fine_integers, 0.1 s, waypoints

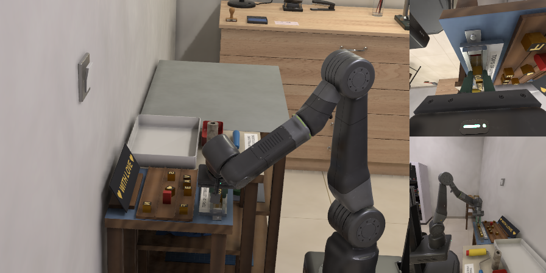R 439 -25 841, 0 -60 -80, 100 -1 0, 21. Base. Camera 453 1638 1711, 2 -92 -39, -100 -4 4
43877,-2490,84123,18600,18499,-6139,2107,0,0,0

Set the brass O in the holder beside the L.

43872,-4483,83944,18608,18502,-6148,1402,22,65,-1
